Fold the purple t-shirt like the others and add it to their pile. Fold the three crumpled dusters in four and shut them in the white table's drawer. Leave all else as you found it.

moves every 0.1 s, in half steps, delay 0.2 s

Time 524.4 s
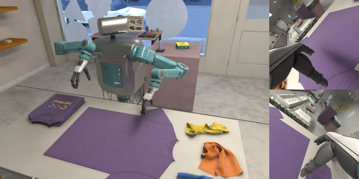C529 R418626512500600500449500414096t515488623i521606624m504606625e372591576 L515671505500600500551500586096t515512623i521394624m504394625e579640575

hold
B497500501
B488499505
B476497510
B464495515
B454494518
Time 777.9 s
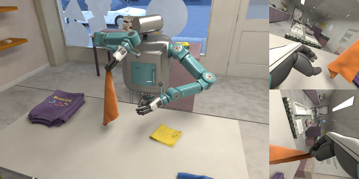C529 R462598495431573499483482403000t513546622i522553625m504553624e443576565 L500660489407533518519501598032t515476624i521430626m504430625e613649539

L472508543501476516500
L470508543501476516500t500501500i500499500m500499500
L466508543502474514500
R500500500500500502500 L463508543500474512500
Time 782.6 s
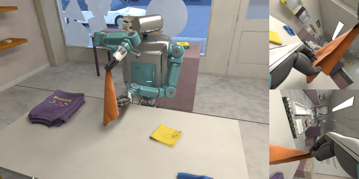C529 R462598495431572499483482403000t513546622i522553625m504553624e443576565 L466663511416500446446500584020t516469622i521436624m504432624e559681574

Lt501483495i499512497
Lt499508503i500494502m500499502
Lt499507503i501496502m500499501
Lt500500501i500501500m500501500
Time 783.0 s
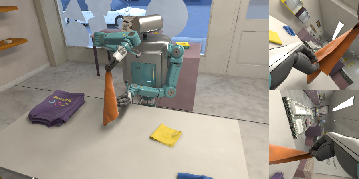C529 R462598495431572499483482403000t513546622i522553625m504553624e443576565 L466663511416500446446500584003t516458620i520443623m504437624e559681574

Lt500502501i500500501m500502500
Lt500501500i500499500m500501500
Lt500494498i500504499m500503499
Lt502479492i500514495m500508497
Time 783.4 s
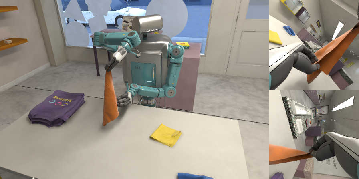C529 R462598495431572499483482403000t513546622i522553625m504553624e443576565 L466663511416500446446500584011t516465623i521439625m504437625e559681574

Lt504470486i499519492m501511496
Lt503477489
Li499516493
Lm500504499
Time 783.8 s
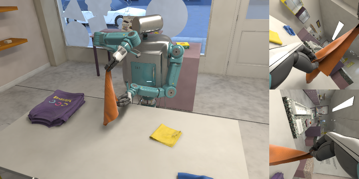C529 R462598495431572499483482403000t513546622i522553625m504553624e443576565 L466663511416500446446500584000t516456620i521444623m504444622e559681574

Lt504480490i499518492m500505498
Lt503480490i498519492m500506498
hold
Lm500506498
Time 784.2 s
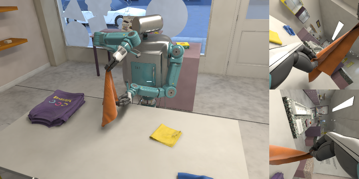C529 R462598495431572499483482403000t513546622i522553625m504553624e443576565 L466663511416500446446500584000t516453620i521442624m505445622e560681574

Lt503479489i497520491m500507497
Li497520491
Lm500507497
hold
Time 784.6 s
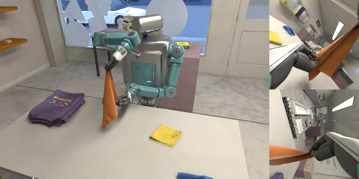C529 R462598495431572499483482403000t513546622i522553625m504553624e443576565 L466663511416500446446500584000t516452620i523443624m505446623e559681574

Li502522490
hold
hold
hold
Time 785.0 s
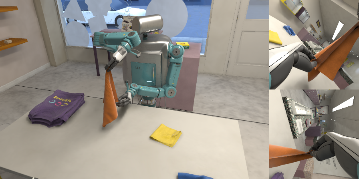C529 R462599495431572499483482403000t513546622i522552625m504553624e443576565 L466663511416500446446500584000t513451619i518442625m504446623e560681574

Li500522490
hold
Lt505480489m501508496
Lt504480489
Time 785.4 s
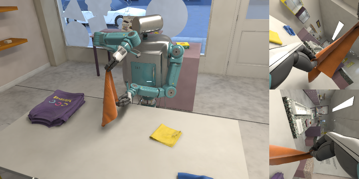C529 R462598495431572499483482403000t513546622i522552625m504553624e443576565 L466663511416500446446500584000t514451620i521443625m504446623e559681574

hold
hold
hold
R490500498496500492500 L514494486500504492500
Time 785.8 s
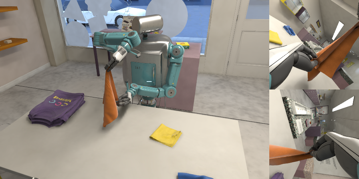C529 R462598495431572499483482403000t513546622i522552625m504553624e443576565 L466663511416500446446500584000t516451620i525445625m505446623e559681574

R478500495493500484500 L527486473501508482500
R472500495491500482500 L533484469499508478500
R472500495491500482500 L533484469499508480500
R472502497491500482500 L533482469499510480500e539490457
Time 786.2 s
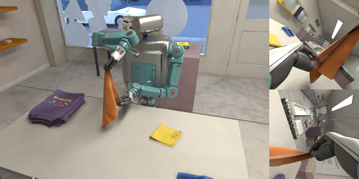C529 R459599495436577496482480404000t513546622i522552625m504553624e437577567 L469661507414507449449504586000t516450619i525445625m505446623e565681570

R474502495491500480500 L531480469499510480500e540486451
R474504495491500480500 L529480469499508480500e538482453
R476506495491498482500 L529478469499508480500
R476508495491498482500 L529476469499508480500
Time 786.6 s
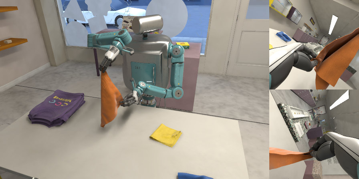C529 R454599494448585490479476405000t513546622i522552625m504553624e429580569 L476658501413519455456512589000t516450619i525445625m505446623e573678561

R478508495491500482500 L527476469499510478500
R478508495491500482500 L527474469499510478500
R478510495491500482500 L527474469499508480500
R478512495491500480500 L525472469499508480500
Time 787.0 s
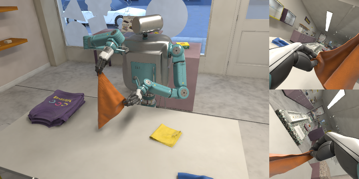C529 R449601492460590484476472407000t513546622i522552625m504553624e421584572 L482653494414532460465520592000t516450619i525445625m505446623e580672551

R480514495491500480500 L523472469499508480500
R482514495491500482500 L521470469499510480500e528454449
R484514495491500482500e471516517 L521470469501510480500e526450451
R484514495491500482500 L521470469501508478500e522450457
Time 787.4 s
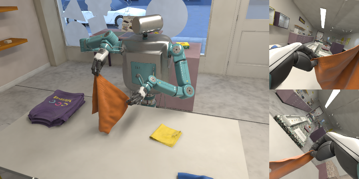C529 R446603491472593478472470409000t513546622i522552625m504553625e416587574 L487649489417543464473525593000t516450619i525445625m505446623e584667543

R484516495491500480500 L519470471499508478500e519450463
R484518495491500480500 L517470471499510480500
R486520494491500482500 L515468471499510480500
R488520494491498482500 L515466471499508480500
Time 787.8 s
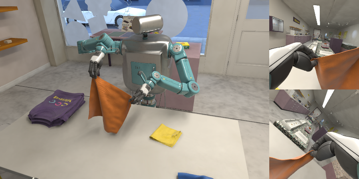C529 R442607490486595470467468411000t513546622i521552625m504553625e409593578 L492642482423557470485529594000t516450619i525445625m505446623e590653532

R490520494491498480500 L515464471499508478500
R490520496491500482500 L513464470499508478500
R490520494491500482500 L513466470499510480500
R492522494491500482500 L511466472499510480500
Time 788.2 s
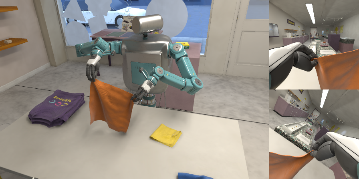C529 R441611488500593464463466413000t513546622i521552625m504553625e404599582 L495635475431568474495532595000t516450619i525445625m505446623e591643526

R494524494491500480500 L509464472499508480500i495519491
R496524492491500480500 L507462472499508480500
R496524492491500482500 L505462472501508480500
R496524492491500482500 L505462472499508480500i498520490
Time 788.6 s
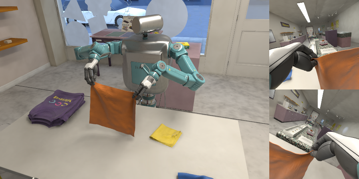C529 R440616487513590457459466416000t513546622i521552624m504553625e401605585 L498628469440577478507532594000t515449619i522445625m505446623e590633521

R496522494491500482500 L505466476499508480500
R498514496 L505478484498506488500
R500506498498500496500 L502492494500502496500
hold
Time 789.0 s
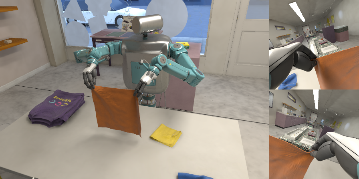C529 R439621485524584452454466418000t513545622i521551624m504553625e400611587 L499621464451585481517531593000t515449619i522444625m504446623e587625518

hold
hold
hold
hold
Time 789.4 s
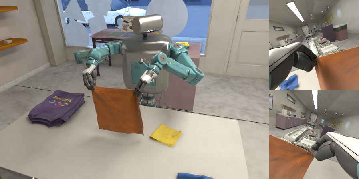C529 R439621485525584452454466418000t513545622i521551624m504553625e400611587 L499621464451585481517531594000t515449619i522444625m505446623e587625518

hold
hold
hold
hold
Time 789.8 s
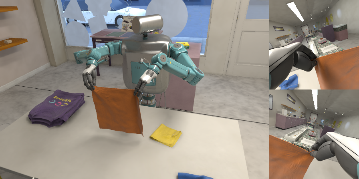C529 R439621485525584452454466418000t513545622i521551624m504553625e400611587 L499621464451585481517531594000t515449619i522444625m505446623e587625518

hold
hold
hold
hold
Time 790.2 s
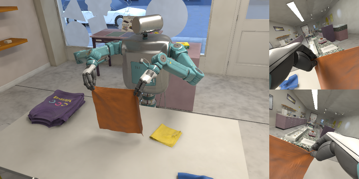C529 R439621485524584452454466418000t513545622i521551624m504553625e400611587 L499621464451585481517531594000t515449619i522444625m505446623e587625518

hold
hold
hold
hold
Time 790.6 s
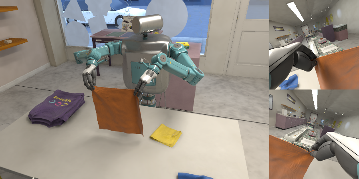C529 R439621485524584452454466418000t513545622i521551624m504553625e400611587 L499621464451585481517531594000t515449619i522444625m505446623e587625518

hold
R493510478498502504500 L491510478496498500500
R486520455496502508500 L484520455492498502500
R484528447494504510500 L482528449492496502500e486508500
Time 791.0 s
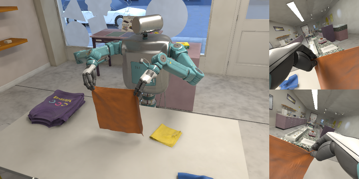C529 R439621484524584451454466418000t513545622i521551624m504553625e400611586 L499621463451585480517531593000t515449619i522444625m505446623e586625518

R486528455494504508500e517508481 L485530457494496502500
R493532476 L493532476
R498536494500500502500 L498538494500502500500
R502544510504498500500 L504544508502502500500t504481490
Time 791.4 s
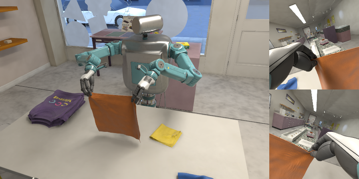C529 R436626475518584449455461420000t513545622i521551624m504553625e403613582 L496626454451584476515536592000t515449619i522444625m505446623e583626518

R505546520504498498500 L507544518504502500500
R509546530504498498500 L511544530504502498500
R513546538504498498500 L513546538504502498500i497521490
R514546545504498498500 L516548545504502498500
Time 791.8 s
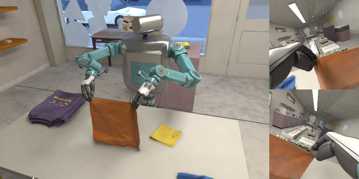C529 R436635476519585450455462419000t513545622i521551624m504553625e403617584 L496635455450584477516534593000t515449619i522444625m505446623e585631520

R516546547504498498500e483516527 L516546547504502498500m500509497
R516546547504498498500 L516546547504502498500t504481489
R516546547504498498500 L516546549506502498500m500509496
R516546549506498498500 L516546549506502498500t504480489
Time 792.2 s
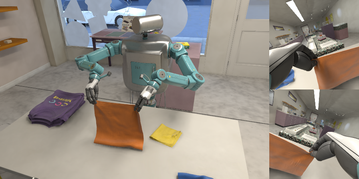C529 R440645485520586452456465417000t513545622i521551624m504553625e399622589 L499645464451585480517532593000t515449619i523444625m504446623e591637523

R516544549 L516544547504502498500i496522489
R516544547504498498500 L516544547504502498500e531514519
R516542547506498498500 L516542547506504498500
R516540549506498498500 L516540547506504498500
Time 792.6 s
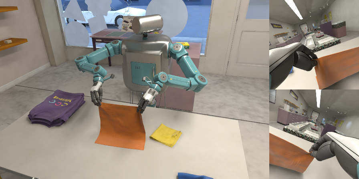C529 R444656497522587455457468416000t513545622i521551624m504553625e396628596 L503656476452586483519529594000t515449620i523444625m503446624e600643529

R516540549506498498500e491510524 L516538549506502498500
R516540547506498498500 L516540549506502498500
R516540547506498498500 L514540547506502498500
R516540547506498498500 L516540547506502498500
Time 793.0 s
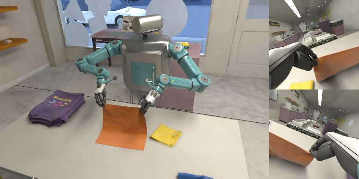C529 R447665507524588459457472414000t513546622i521551624m504553625e395631602 L507664486452587488521525595000t515449620i524444625m503446624e605647533

R514540549506498498500 L516538549504504498500
R516538549504498498500 L516538549504504498500
R516536547504498498500 L516538547506502498500
R516534547506498498500 L516536547506502496500e521504519
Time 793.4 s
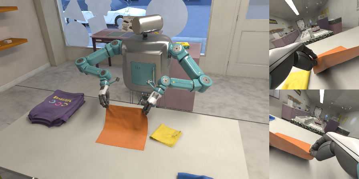C529 R451673518525589463459476412000t513546622i521551624m504553625e394635607 L511673497453588492523521595000t515449620i524444625m503446624e611650539

R516532547506498498500 L516534547e521502519
R514532549504498498500 L516530547504502498500
R516530549504498498500e497506522 L516528549506502498500
R516528547504498498500e497506518 L516528549504502498500
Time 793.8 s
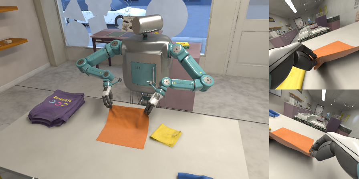C529 R455680528527590467459479411000t513546622i521551624m504553625e394638612 L514680507455589495525518595000t515449620i524444625m503446624e616651544

R516528547504498498500 L516530547504502498500
R516530549506498498500 L516530549504502498500
R514526545 L514526545504502498500
R509516528502498500500 L509518528
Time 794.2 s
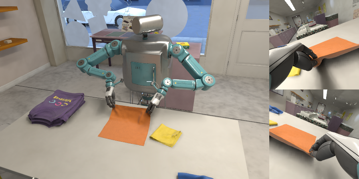C529 R458687538529591469460482410000t513546622i521551624m504553625e393640617 L518686517455590499526514595000t515449620i524444625m503446624e620652549

hold
R500502500
hold
hold
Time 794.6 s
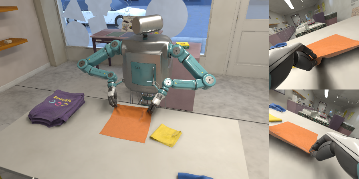C529 R460689543529591471461483409000t513546622i521551624m504553625e394641619 L520689522456590500527513595000t515449620i524444625m503446624e621653551

hold
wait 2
R498486488506498500500 L498486490504502498500
R495472478510496498500 L497472480506504494500
R493466472512496498500 L495466476506504492500
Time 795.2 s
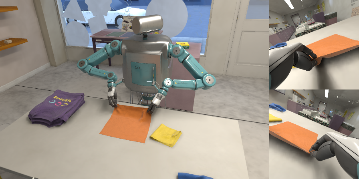C529 R460689543529592473462485409000t513546622i521551624m504553625e393640618 L519688522456590501527512595000t515449620i524444625m503446624e621652550

R493468474512496498500 L493466476506504492500
R493466472512496500500 L493466474506504492500
R493468470512496500500e497468468 L493468472506504492500
R491472464512496498500 L491472466508504494500
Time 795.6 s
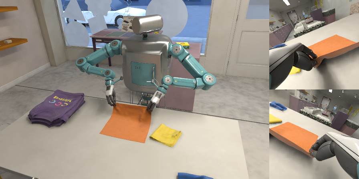C529 R458682537531593482464493407000t513546622i521552624m504553625e392635612 L518681517462592507531506595000t515449620i524444625m503446624e617649543

R489474458512496496500 L489474460510504496500
R488476454512496496500 L488476454512504496500
R486478451510496496500 L488478450512504496500e475478469
R486482451510496496500 L486482451510506496500e475478471
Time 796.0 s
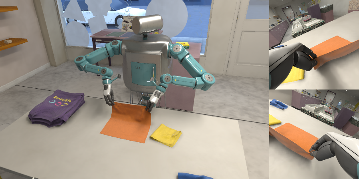C529 R456676529533594491467503406000t513546622i521552625m504553625e393629605 L516676508466593515534498594000t515449620i524444625m503446624e613645537

R486484451510496496500 L488486454510506496500
R488492456508496496500 L488492456508504498500
R489500458506496496500 L488500456506502498500
R489506460506498498500 L487506460506502498500
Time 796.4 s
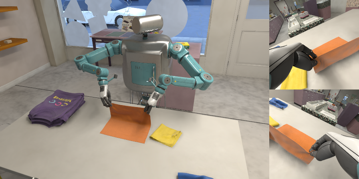C529 R453673519536593499471511405000t513546622i521552625m504553625e395626599 L513673499468592523537490592000t515449620i524444625m503446624e607641531

R487510460506498498500 L489508460506502498500
R487512460506498498500 L489512460506502498500
R489512460506498498500 L489512460504502498500
R489512460506498498500 L489512460504502498500
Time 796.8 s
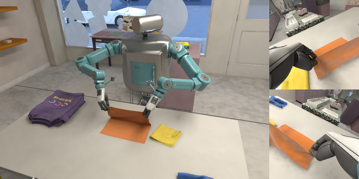C529 R451675510537593505473516405000t513546622i521552625m504553625e398626593 L511674490470591528539484591000t515449620i524444625m503446624e601641528

R489514462506498498500e519498471 L489514462506502498500
R489522462504498498500e519500473 L489522462506502498500
R489530464504498498500 L489530464504502496500
R489534466506498498500 L491532466504502496500
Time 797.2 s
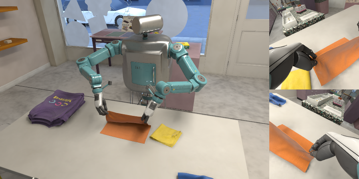C529 R449678502539592509475520405000t513546622i521552625m504553625e402627586 L509678482472590533540480589000t515449620i524444625m503446624e594641525

R491534466 L491534466504502498500
R491534466504498500500 L491536466504502498500
R491536468506498498500 L491536468504502498500
R491534472 L491534472504502498500
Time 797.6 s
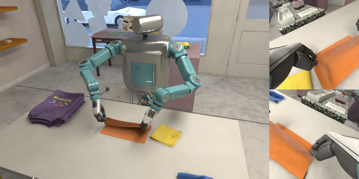C529 R447685495540591514477524406000t513546622i521552625m504553625e409629580 L507685475475590537541476588000t515449620i524444625m503446624e586642524

R493534476504500500500 L493534476504502498500
R493534478504498500500 L493532478
R493532478504498500500 L495530478502500500500
R496518486 L496518488
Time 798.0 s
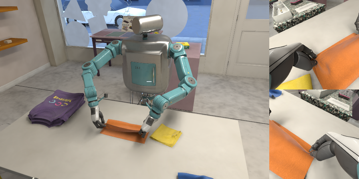C529 R445693489541590518478528407000t513546622i521552625m504553625e416632575 L505693469476588540542472586000t515449620i524444625m503446624e578642523

R498506496500500500500 L498506496
L500500500500500498500
hold
hold
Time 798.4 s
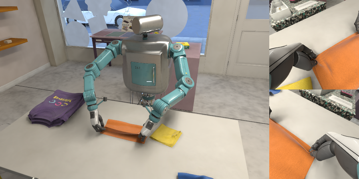C529 R444695488541589518479529407000t513546622i521552625m504553625e419633573 L504695468476588541542471586000t515449620i524444625m503446624e575642523

hold
R500498498 L500500498
R498498496t505518491i498486493m500493496 L498500494t503488494i496516493m501506497
R498498494t503501499i499499498m500501499 L498498492t501505502i497505498m501499500
R498498496t503492502i500504500m500503500 L498498494t500514505i498499500m501497501
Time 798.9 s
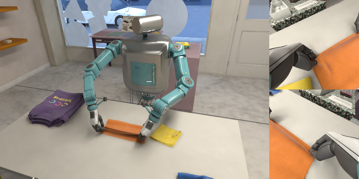C529 R444695488541589518478529407000t513546622i521552625m504553625e419633573 L504695467477588541542471586000t515449620i524444625m503446624e574642523

R498498496t504484503i502510501m501509500 L498498494t501522505i499493500m500491501
R498498494t504487503i501505501m501504500 L498498494t502519505i499498499m500495501
R496498494t502487502i501509501m500508501 L498498492t501515502i499493500m500492501
R496496494t500497500i500503500m500502500 L498498492t500503500i500498500m500499500
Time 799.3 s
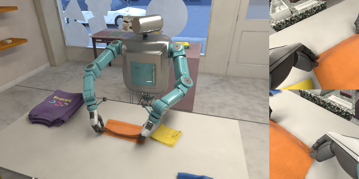C529 R444695486541589518479529407008t515536624i521559625m504559625e421633572 L504695466477588541542471586008t515464624i521440625m504440625e572641522

R496494490t499495500i500505500m500505500 L496496490t500503499i500495500m500495500
R494492488t499500500i500501500m500501500 L496494486t500499499i500499500m500499500
R494492486t499497500i500503500m500504500 L497492482t500503500i500496500m500496500
R492492486 L497492482
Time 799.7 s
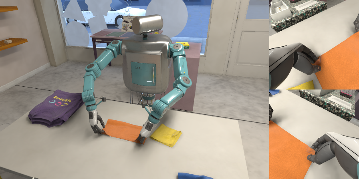C529 R443694485541589518478529407020t515529624i521565625m504564625e423632570 L503694464477588541542471586021t515471624i521436625m504435625e569639522

R494490488t500497500i500503500m500504500 L499490484t500503500i500497500m500497500
R494486490m500502500 L503488484498500500500t500502500i500498500
R494480496492494508500 L508478486490498498500t500503500i500498500m500498500
R496476502485488516500 L516472489480494495500i500498500m500498500
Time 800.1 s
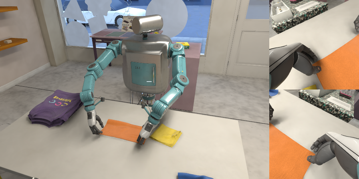C529 R442692482541589518478529407025t515527625i521567625m504567625e426631568 L503692461477588541542471586026t515473624i521433625m504433625e565636521

R496472510483484519500 L522468493476492495500t500503500i500497500m500497500
R498470512483484519500 L524466493476494495500e562498500
R496472514483484519500e457482527 L528466493476494495500t500503500i500497500m500498500
R498476512483482517500 L530466493478494495500m500498500
